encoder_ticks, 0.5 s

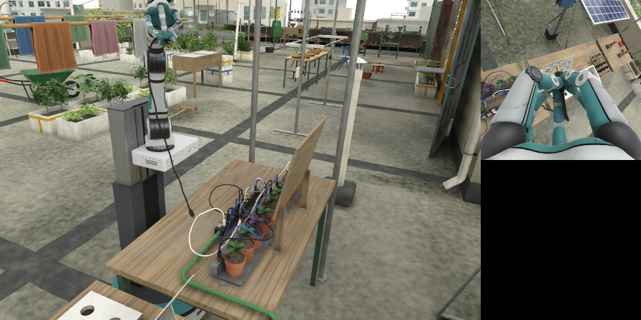R joints 49 9 41 0 76 115, 446 -438 882, 53 -60 -59, -84 -42 -34, 7, tips 0 -7 138, 9 -2 144, 8 9 144, -12 8 142, -10 -5 146. Torso joints 754. Base. Camera 1130 -1389 983, -37 84 -40, 91 42 3
2604,2156,2509,2053,2918,3351,7,0,-7,138,9,-2,144,8,9,144,-12,8,142,-10,-5,146,754,0,0,2048

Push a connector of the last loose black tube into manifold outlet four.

2600,2158,2507,2049,2918,3354,31,0,13,121,-33,11,94,-18,-25,99,16,-22,101,34,12,91,754,-94,46,2048
